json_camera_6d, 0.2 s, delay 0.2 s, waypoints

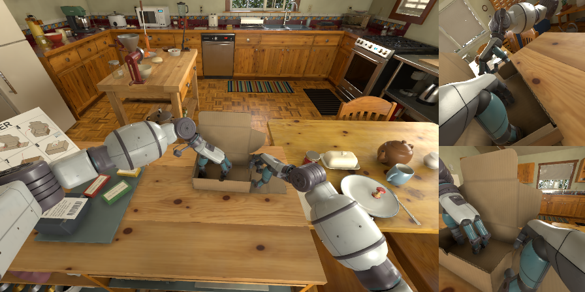R 139 124 795, -55 55 64, -4 -78 63, 34, tips 23 20 138, 24 96 140, 8 54 93. L -24 120 814, 1 75 66, -100 -5 7, 61, tips 22 -16 153, 30 -97 155, 6 -98 154. Base. Head 9 41. Camera 648, 0 -75 -66
{"right": {"position": [0.139, 0.124, 0.795], "rotation": [-0.837, -0.316, -0.448, -0.043, -0.777, 0.628], "gripper": 0.034, "thumb": [0.023, 0.020, 0.138], "index": [0.024, 0.096, 0.140], "middle": [0.008, 0.054, 0.093]}, "left": {"position": [-0.024, 0.120, 0.814], "rotation": [-0.087, 0.656, -0.750, -0.996, -0.052, 0.071], "gripper": 0.061, "thumb": [0.022, -0.016, 0.153], "index": [0.030, -0.097, 0.155], "middle": [0.006, -0.098, 0.154]}, "base": [0.000, 0.000, 0.000], "head": [0.151, 0.720]}

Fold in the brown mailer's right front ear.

{"right": {"position": [0.129, 0.117, 0.803], "rotation": [-0.766, -0.359, -0.533, -0.095, -0.757, 0.647], "gripper": 0.033, "thumb": [0.024, 0.021, 0.139], "index": [0.024, 0.095, 0.140], "middle": [0.008, 0.054, 0.093]}, "left": {"position": [-0.026, 0.136, 0.827], "rotation": [-0.089, 0.655, -0.751, -0.996, -0.040, 0.084], "gripper": 0.059, "thumb": [0.020, -0.020, 0.154], "index": [0.029, -0.100, 0.155], "middle": [0.006, -0.098, 0.155]}, "base": [0.000, 0.000, 0.000], "head": [0.154, 0.720]}
